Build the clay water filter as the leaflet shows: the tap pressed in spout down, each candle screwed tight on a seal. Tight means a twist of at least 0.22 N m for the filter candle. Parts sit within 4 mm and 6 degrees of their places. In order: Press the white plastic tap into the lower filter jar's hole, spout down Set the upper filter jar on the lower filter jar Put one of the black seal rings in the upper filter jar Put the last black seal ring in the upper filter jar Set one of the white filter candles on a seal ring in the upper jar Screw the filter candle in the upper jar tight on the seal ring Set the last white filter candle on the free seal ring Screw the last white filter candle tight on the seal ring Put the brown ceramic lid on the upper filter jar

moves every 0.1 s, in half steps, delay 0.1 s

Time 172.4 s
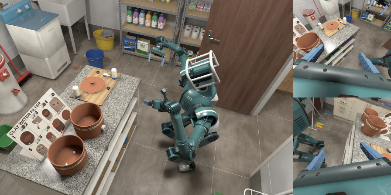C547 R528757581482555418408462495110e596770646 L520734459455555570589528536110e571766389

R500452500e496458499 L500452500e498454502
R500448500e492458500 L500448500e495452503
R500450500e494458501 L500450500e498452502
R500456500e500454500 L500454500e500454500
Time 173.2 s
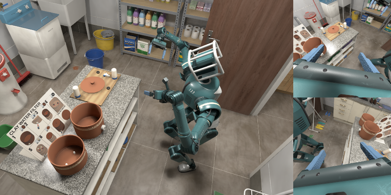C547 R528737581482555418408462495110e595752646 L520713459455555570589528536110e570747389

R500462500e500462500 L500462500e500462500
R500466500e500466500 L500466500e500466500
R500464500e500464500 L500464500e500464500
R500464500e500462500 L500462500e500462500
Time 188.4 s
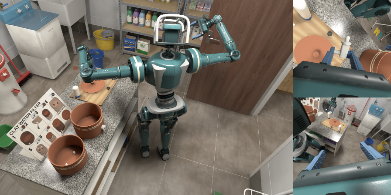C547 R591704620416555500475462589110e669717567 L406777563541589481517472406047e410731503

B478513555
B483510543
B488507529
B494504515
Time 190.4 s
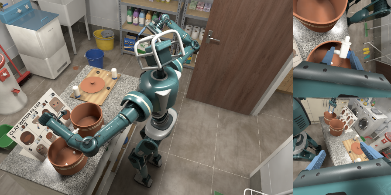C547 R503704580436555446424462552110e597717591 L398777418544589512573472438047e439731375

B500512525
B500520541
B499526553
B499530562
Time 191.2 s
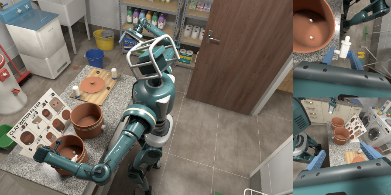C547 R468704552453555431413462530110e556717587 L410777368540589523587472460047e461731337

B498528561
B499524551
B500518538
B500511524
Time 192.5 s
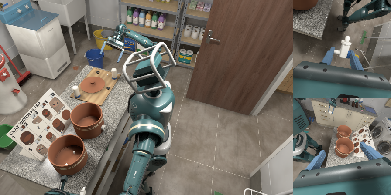C547 R446704521469555422408462510110e524717575 L431777329533589531594471481047e487732310

L517494567516488491500
L522490590523484488500
L527490606528480485500
L529490612528478483500
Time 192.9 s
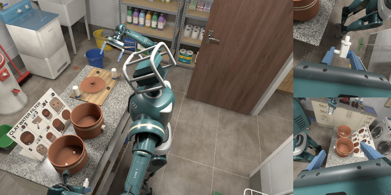C547 R446704521469555422408462510110e524717575 L434776342535583543594468485047e489732309

L529490614528478483500
L529492614526480481500
L531494613525480479500
L533496613521478476500
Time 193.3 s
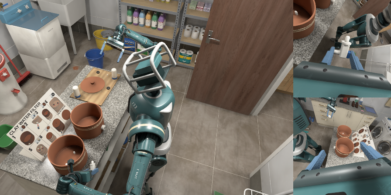C547 R446704521469555422408462510110e524717575 L440774366536568564591459492047e492732309

L534498611520478474500
L534502609520480474500
L533506607518480473500
L531508605514480470500
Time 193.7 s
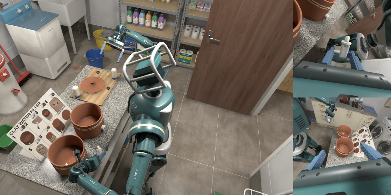C547 R446704521469555422408462510110e524717575 L447774390536551578583444498047e491736310

L528516602513480468500e482540517
L524524599513482468500e479546520
L519534594511482468500
L516542589507484467500
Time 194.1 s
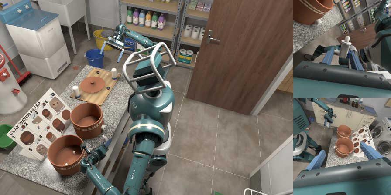C547 R446704521469555422408462509110e524717575 L453777412535534588568427501047e488745313

L511550586505484466500
L507558581505486466500
L504566577504486464500
L503572574502486464500
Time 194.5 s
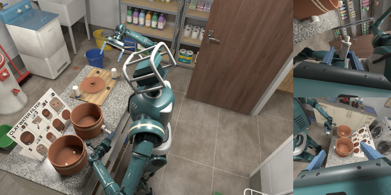C547 R446704521469555422408462510110e524717575 L455787431531520593547412503047e483760322

L499576571501488465500
L498576569501490465500
L497574565499490465500
L497568561499490467500
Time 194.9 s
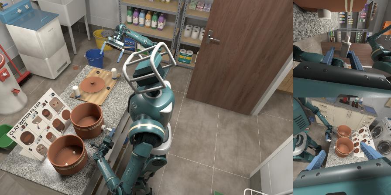C547 R446704521469555422408462510110e524717575 L455803446528510596521402504047e481774335

L498552547499492475500
L500534531499494485500
L499518514499498494500
hold
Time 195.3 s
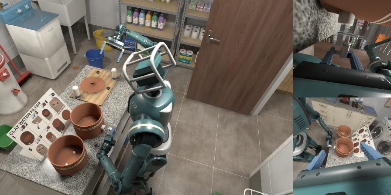C547 R446704521469555422408462510110e524717575 L454815456524505597502400505047e481782347

L500500500500500500500
L500498498
hold
L498500500
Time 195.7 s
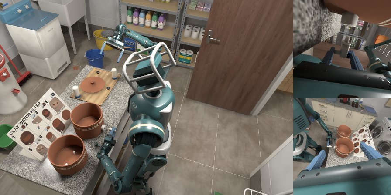C547 R446704521469555422408462509110e524717575 L454816457523505597501400505047e481783347

L491504504
L482506508
L478508510
L480508508
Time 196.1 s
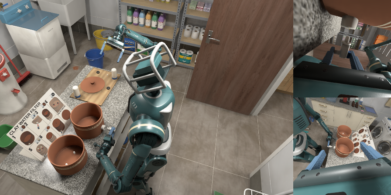C547 R446704521469555422408462510110e524717575 L452816458524505597501400505047e480783349

L489504504
L496502501
hold
hold
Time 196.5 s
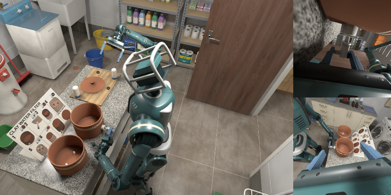C547 R446704521469555422408462510110e524717575 L450817459523505597501400505047e479784351

hold
hold
L502500500
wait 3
L500502500
L496502499502500500500
L494502501
L491500502
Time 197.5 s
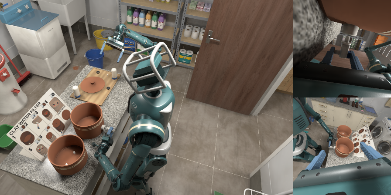C547 R446704521469555422408462510110e524717575 L450818459523505597501400505047e479784351

L489500502
L489500502
L489500502
L489500504
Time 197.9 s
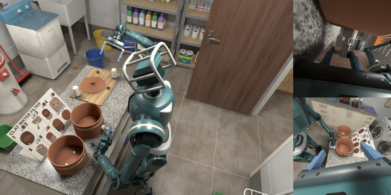C547 R446704521469555422408462510110e524717575 L448818459524504597502400504047e478784353

L489500504
L491500502
L493500503
L493502503
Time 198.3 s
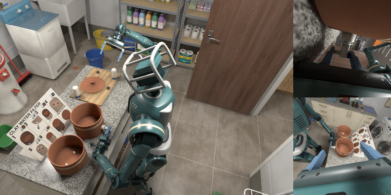C547 R446704521469555422408462510110e524717575 L446818460524504597502400504047e476784354

L494502501
L494500501
L493500503
L494502501
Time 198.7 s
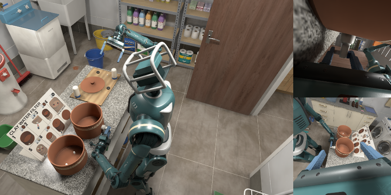C547 R446704521469555422408462509110e524717575 L445818460524504597502400504047e476784355

L500500500
hold
hold
hold
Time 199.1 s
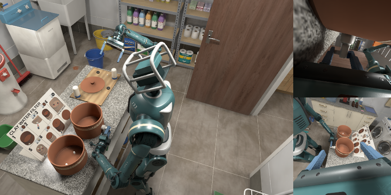C547 R446704521469555422408462510110e524717575 L445817460523504597501400504047e476784354

hold
hold
L500502500
L502502498
hold
hold
L504502499
hold
hold
L500500500500500500500
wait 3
L500500500500500500514
L500500500500500500511
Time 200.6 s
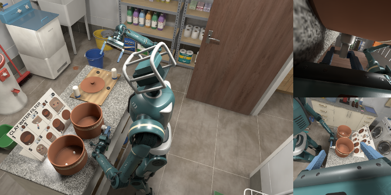C547 R446704521469555422408462510110e524717575 L445817460523504597501400504048e476784354

hold
hold
hold
hold
hold
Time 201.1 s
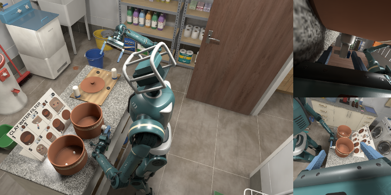C547 R446704521469555422408462510110e524717575 L445818460523504597501400504061e476784354

hold
hold
R489508492498506500460 L512500492
R475518481496512497460 L524498485500502500500
R458534465497520495460 L538494473
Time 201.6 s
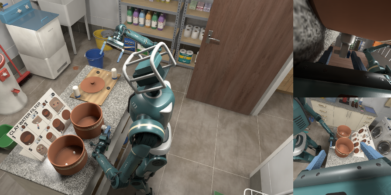C547 R445705521468554422408462511107e524717575 L446817460523504597501400504058e477784354

R442546453495528493460 L544486466498500502478
R434552445493534492460 L535474460491498504500
R432554443491536492460 L517460459484496507500
R431558440493538492465 L490446461479494512500
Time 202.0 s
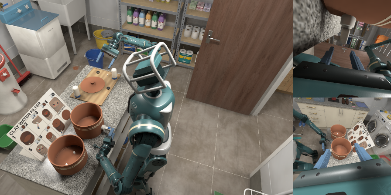C547 R434714511457554428410467530071e521717575 L454814453523508597503400507047e482781343

R433558439493538492500 L467436464474494515500
R438556436494536491500 L452428465470492516500
R443556433496536491500 L448428465470492516500
R446556427498536491500 L446430464470492516500
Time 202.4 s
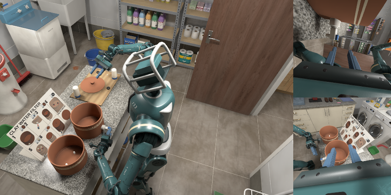C547 R420726498442555439420475554036e509719576 L448801445516528595512404527036e476765330

R448556426498538489500 L444432464470492516500
R453556425498538489500e370526458 L443436461470492516500
R455554423498538489500e367524441 L440442457470492516500
R460554420500538490500 L436450454470490516500
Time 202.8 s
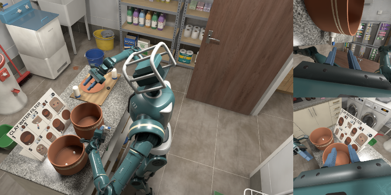C547 R409739482433559455435482574036e483725570 L437786437505550586521415548036e468746323

R462556418501538488500 L433458449470492516500
R465554421501538488500 L430470444470492516500
R469552424499536487500 L423480439470492518500
R472552429499536487500 L420496434472494519500
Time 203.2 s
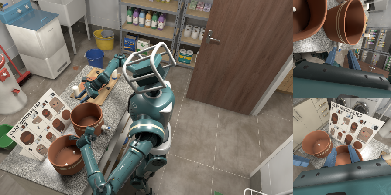C547 R401751465429566474456487589036e457731551 L422777426492568573527431567036e465735321

R475550433499536487500 L418510432474496517500
R479548436498536489500 L419520430474496517500
R482546441496536491500e461510404 L419524430474496519500
R487544446494536491500e469494416 L421526430475496519500
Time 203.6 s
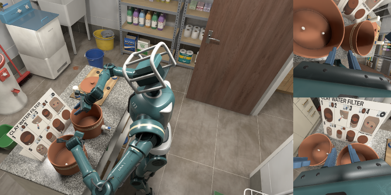C547 R396761450431572493480491598036e443737528 L405778411480580557531450581036e464732322

R488540450494536491500e474480421 L421522430475498521500
R491540455494534491500e479476424 L422512433475498523500
R494540460494534491500e484478429 L428504436474498525500
R494540462491536492500e492498431 L435500441474498525500
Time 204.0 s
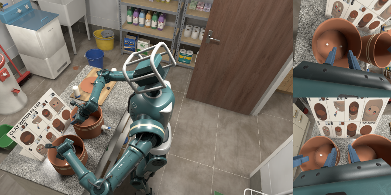C547 R394771439436577508506495600036e437734510 L388782395467585541536471589036e462731323

R496544462491534492500e498512432 L440500446474498525500
R497552467493530492500e502510443 L450510457479500522500
R497556475495524495500e504510454 L464524468484500519500
R497548485496514497500e504514470 L477530481489500512500
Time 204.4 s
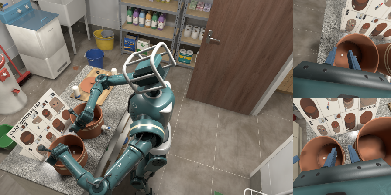C547 R393781432444581519531499595036e436734495 L375783384452584526538494592036e461730324

R500536492498506500500 L489526492
R500518498 L498516498
hold
R500500500
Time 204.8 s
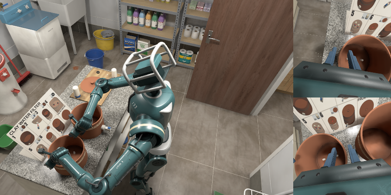C547 R392789430447582522538500593036e437737491 L372788381447582522539500592036e460732324

hold
R500502500 L500502500
R502512500 L500510498500498502500
R504524503498500498500 L501522496
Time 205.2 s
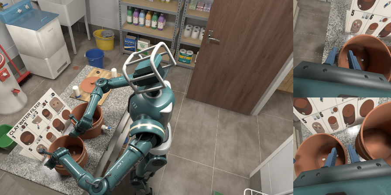C547 R392789429446582522537500593036e437737491 L372789381447582522538500592036e460732324

R504540503 L502536498502498500500
R504550503 L502544498
R504552501 L500546498e497512505
R502548500 L500544498e494510507
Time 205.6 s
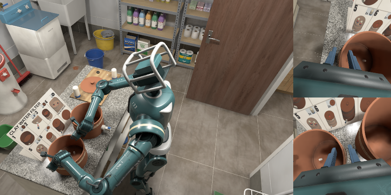C547 R393798430447582521537500593036e438741491 L373797381447582522537500593036e461735325

R500540500 L500534500
R500528500 L500526502
R500514500 L500514500
R500504498
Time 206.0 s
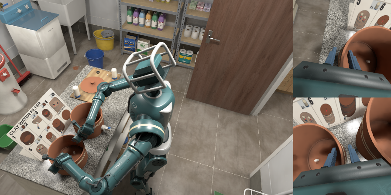C547 R394806430447582521538500593036e439745490 L373804381446582522537500593036e460737326

hold
R500500500500500500464 L500500500500500500464
hold
hold
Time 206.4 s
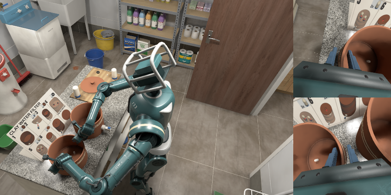C547 R394806430447582521538500593027e440746490 L373804380446582522537500593029e460737326

hold
hold
hold
hold
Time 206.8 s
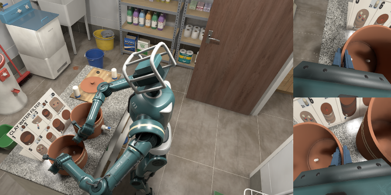C547 R393806430447582521536500593009e440746490 L373804381447582523539499592008e460737326

hold
hold
R500492502 L498490498
R500480502 L498480498
R502460502 L498460498
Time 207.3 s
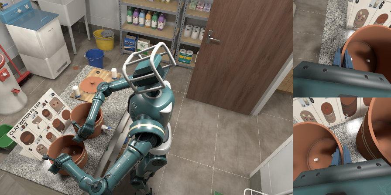C547 R393806430447582520535499594009e439745491 L373804381447582523539499592008e460737326

R501440504 L498440500
R503418505 L500424502
R503408507 L500412502
R503402507 L498404502
